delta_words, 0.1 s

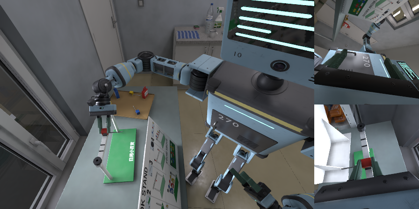R -262 550 384, 4 70 -71, -100 0 -6, 26. L 325 638 218, -62 -28 73, -13 -89 -45, 110. Base. Camera 773, -2 71 71, 100 3 0

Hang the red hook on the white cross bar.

R down 8 close 26 B500500500
